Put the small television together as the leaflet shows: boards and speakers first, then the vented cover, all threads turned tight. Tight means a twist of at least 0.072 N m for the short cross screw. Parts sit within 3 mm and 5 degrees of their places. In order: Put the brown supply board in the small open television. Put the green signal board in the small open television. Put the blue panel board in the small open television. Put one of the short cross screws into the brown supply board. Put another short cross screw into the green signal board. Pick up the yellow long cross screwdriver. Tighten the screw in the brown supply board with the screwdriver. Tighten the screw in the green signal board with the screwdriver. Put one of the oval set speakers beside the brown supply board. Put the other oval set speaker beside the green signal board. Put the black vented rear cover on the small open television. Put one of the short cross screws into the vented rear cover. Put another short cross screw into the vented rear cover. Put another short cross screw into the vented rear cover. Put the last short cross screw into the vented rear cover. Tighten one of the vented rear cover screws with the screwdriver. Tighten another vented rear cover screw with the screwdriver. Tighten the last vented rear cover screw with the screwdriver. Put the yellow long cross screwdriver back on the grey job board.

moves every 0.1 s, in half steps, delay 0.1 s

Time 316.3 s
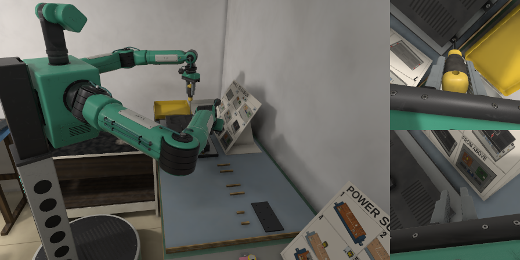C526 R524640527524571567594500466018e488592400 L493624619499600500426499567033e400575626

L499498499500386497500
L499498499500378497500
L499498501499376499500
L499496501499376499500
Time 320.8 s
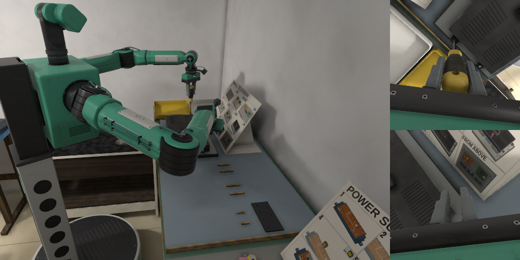C526 R524640526524571567594500466018e488592400 L494626619501600500440500420033e400575626

hold
hold
L496500502
L496502502500504500500
L496502502500526500500
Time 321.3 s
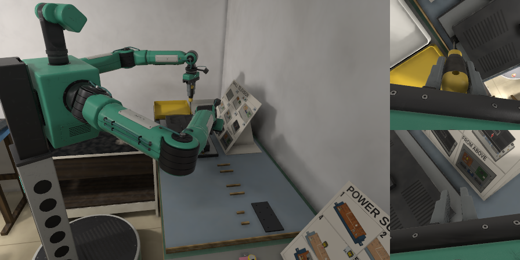C526 R524640527524571567594500466018e488592400 L494626619501600500447500415033e400575626

L496502499500548500500
L496502499500546500500
L496502499500530500500
L496502502500516500500
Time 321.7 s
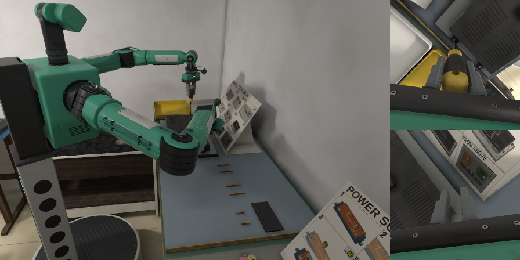C526 R524640527524571567594500466018e488592400 L494626619501600500428500430033e400575626

hold
hold
hold
L497498500500496500500
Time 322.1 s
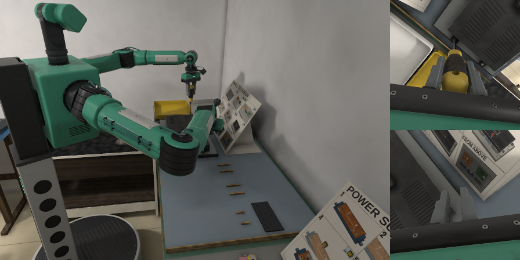C526 R524640526524571567594500466018e488592400 L493626619501600499424500435033e400575626

L497494500500492500500
L496484499500492500500
L496470499
L496452499
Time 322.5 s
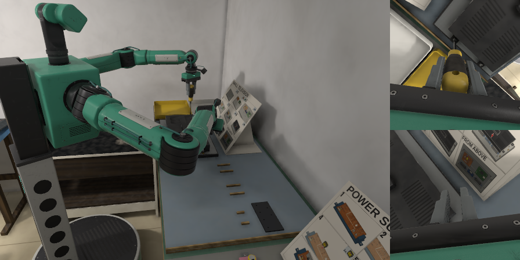C526 R524640527524571567594500466018e488592400 L493624619500600499427500431033e400574626

L496438499
L497424500
L497418500
L496428499
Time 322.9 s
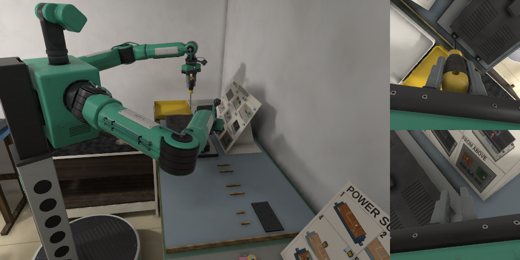C526 R524640527524571567594500466018e488592400 L494611619501600499427500431033e400569625

L496450499
L497474500
hold
hold
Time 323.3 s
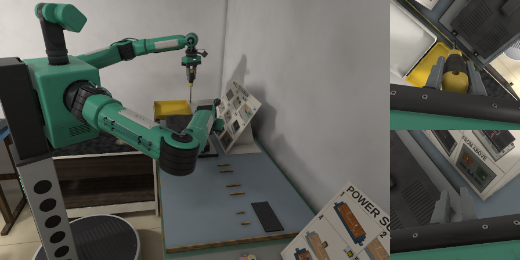C526 R524640526524571567594500466018e488592400 L494602619500600499427500431033e401563622

hold
hold
B500499499
B500492495
L496498499 B500479487
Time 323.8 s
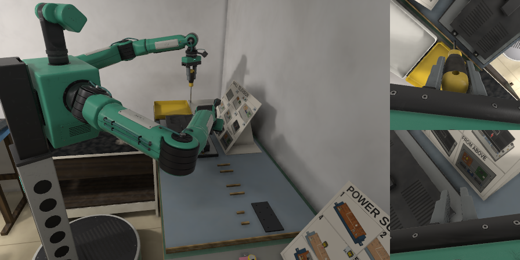C526 R524640526524571567594500466018e488592400 L494602619501600499427500432033e401563622

B499464479
B499453471
B499445467
B499442465
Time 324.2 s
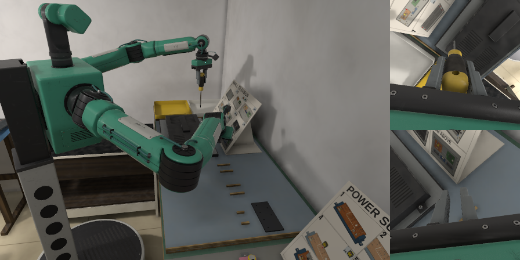C526 R536640502529571565591500459018e490592383 L511602596501600499423500437033e416563609

B498444466
B498452469
B499462476
B500476485
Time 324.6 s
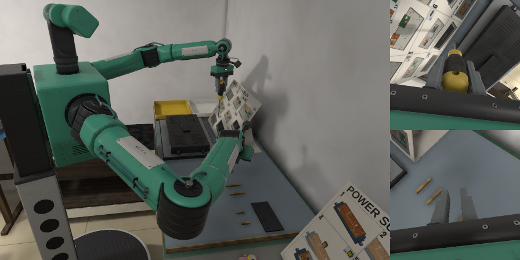C526 R549640467534570562587500451018e492592352 L534602563500600500417500444033e441563585

hold
hold
hold
hold
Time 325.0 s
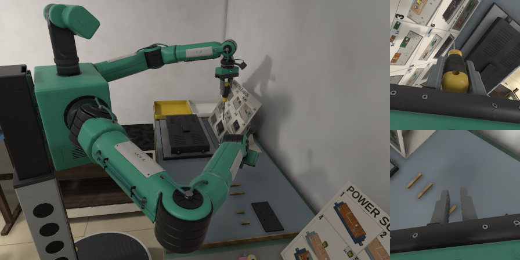C526 R550640462536571561586500450018e493592344 L537602559500600499416500445033e446563579

hold
hold
hold
hold
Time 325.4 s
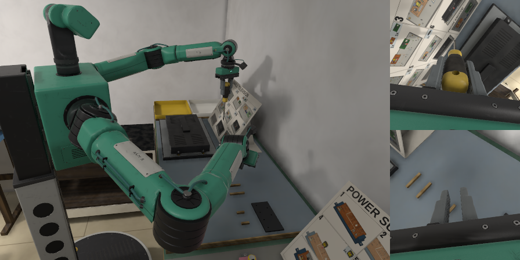C526 R551640461536571561586500450018e492592344 L537602557500600500416500446033e447563578

hold
hold
L494476497500496500500
L493458493500488500500
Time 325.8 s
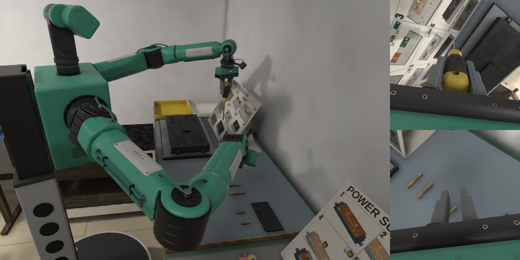C526 R551640462536571561586500450018e493592344 L537602558500600499416500445033e447563578

L482468481500462500500
L471494464500432500500
L465512456500414500500
L463516452499406501500
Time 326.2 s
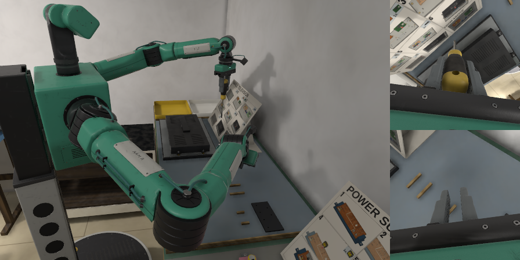C526 R551640462536571561586500450018e492592344 L533598553501600500440500420033e446560579

L462518450497404500500
L463516449499404499500
L463516449500404500500
L462516450499404501500
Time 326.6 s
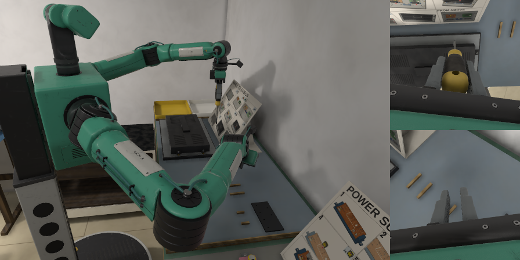C526 R551640462536571561586500450018e493592344 L526602542501600500504500400033e443561583

L462516450499404501500
L463516452499404501500
L464516450499404499500
L463516449499404499500
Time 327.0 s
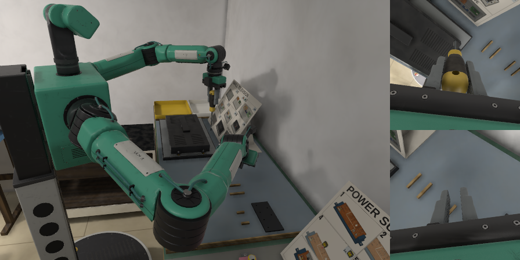C526 R551640462536571561586500450018e493592344 L519606532500600500567500426033e442560584

L462516450499404501500
L464518453499408501500
L470522461500422500500
L476526470499440499500
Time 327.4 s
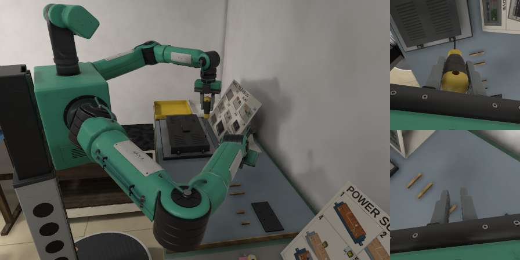C526 R551640462536571561586500450018e493592344 L512610522501600501599500484033e442559583

L484530485500466500500e504504496
L493530496
L497516500
hold
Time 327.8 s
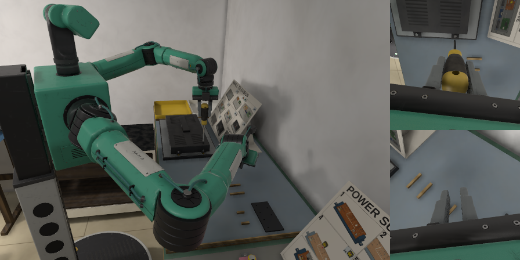C526 R551640462536571561586500450018e493592344 L510616519500600501600500504033e443560583

L496498502499500499500
hold
hold
L497522503
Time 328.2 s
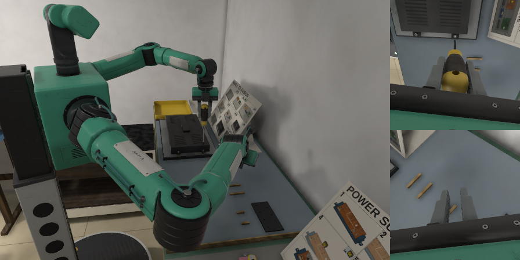C526 R551640462536571561586500450018e493592344 L510617519501600500600499504033e443560583

L497546506
L497546506
L497526503
L497510500
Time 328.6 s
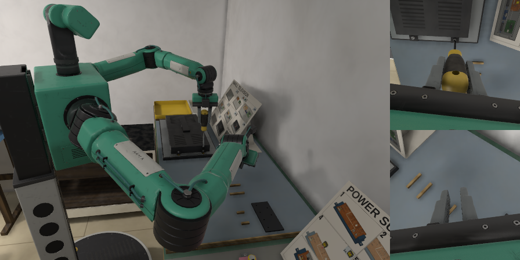C526 R551640462536571561586500450018e493592344 L510624519501600500600499504033e443564584

L497504500
hold
hold
L499504501500532500500
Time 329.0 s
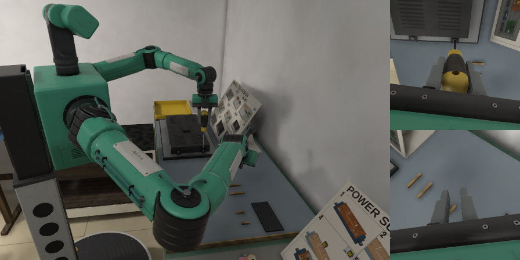C526 R551640462536571561586500450018e493592344 L510625519501600500600499504033e443564584

L499504501500568500500
L499504501500598500500
L497504500500616500500
L497504500500624500500
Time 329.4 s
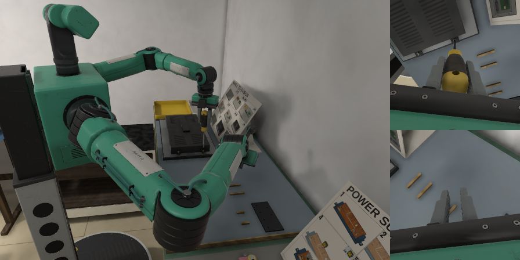C526 R551640462536571561586500450018e493592344 L510625519501600500589499454033e443566584

L497504500500626500500
L499504499501626501500
L499504499501626501500
L496504499500626500500
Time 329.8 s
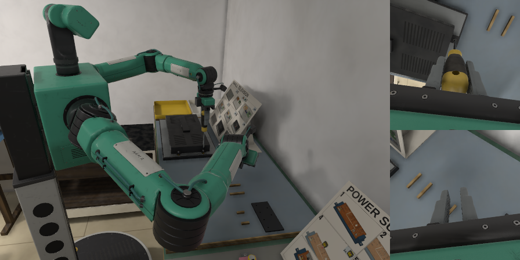C526 R551640462536571561586500450018e493592344 L511625519501600500520500402033e444569584

L496504499500626500500
L496504499500626500500
L496504499501626501500
L496504499501626501500
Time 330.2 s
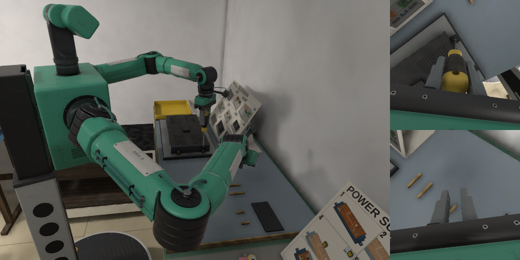C526 R551640462536571561586500450018e493592344 L511625519500600499435500424033e444572584

L494504500501624501500
L494504500500624500500
L496504502499626501500
L496506502500626503500
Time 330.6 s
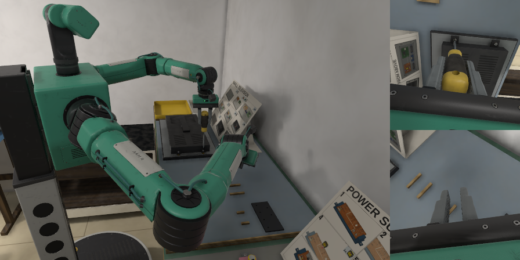C526 R551640462536571561586500450018e493592344 L510625518500600500400500502033e445574584

L494506500501626501500e503506497
L493506502500626500500
L494506503500626500500
L496506504500626500500
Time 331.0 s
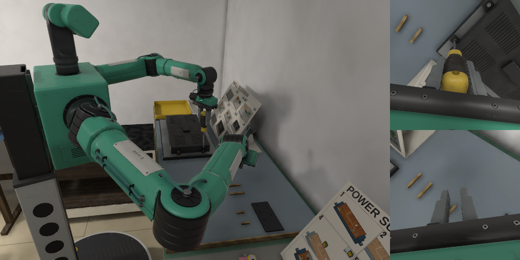C526 R551640462536571561586500450018e493592344 L510625518500600500440500580033e445574584

L496504502501618501500
L496498502501574501500
L496490502500526500500
L496490502499474501500
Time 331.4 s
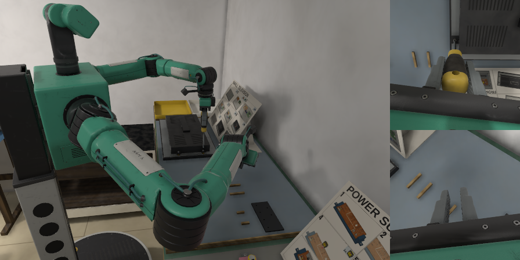C526 R551640462536571561586500450018e493592344 L510625519500600501501499600033e445575584

L497492500500436500500
L499496499500404500500
L499496499499386499500
L499498499499378499500
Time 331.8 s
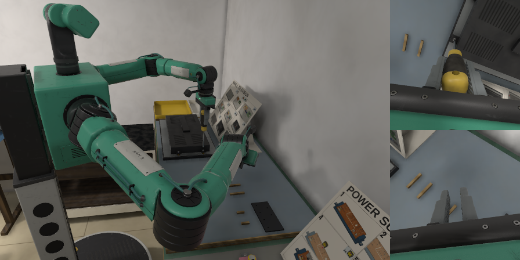C526 R551640462536571561586500450018e493592344 L510624518499600500452499588033e445574584

L499498501500376500500
L499496501500376500500e501488496
L500496500500376500500
L499496501499376499500
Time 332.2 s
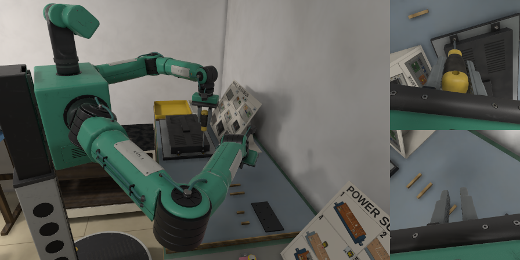C526 R551640462536571561586500450018e493592344 L510624518499600500402499517033e445573584

L499498501499378499500
L499498504500376500500
L497498503500376500500
L499498501500376500500
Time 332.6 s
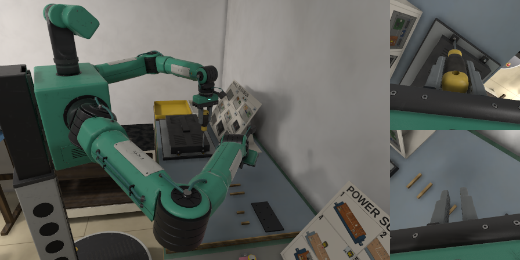C526 R551640462536571561586500450018e493592344 L511624519499600499425499434033e444571584

L497498503500376500500
L497498503500376500500
L496496504500376500500e499484499
L496496502500376500500
